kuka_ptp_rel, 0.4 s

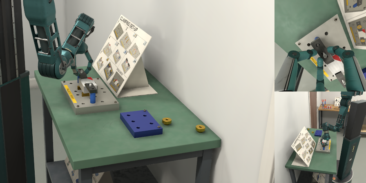R joints -93 7 115 35 -103 121, 13 349 92, 7 5 -100, 96 -28 5, 27, tips 0 -18 149, 27 15 153, -14 8 148. Torso joints 812. Base. Camera 1056 -1236 787, -40 83 -38, 90 44 3

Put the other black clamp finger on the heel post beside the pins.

PTP_REL {A1 -0.04, A2 -0.19, A3 0.12, A4 -0.04, A5 0.08, A6 -0.03}
GRIP(49.6)
SET_thumb({thumb_x 0.0, thumb_y -18.5, thumb_z 5.1})
SET_index({index_x 19.9, index_y 11.0, index_z 8.0})
SET_middle({middle_x -20.5, middle_y 11.9, middle_z 7.2})
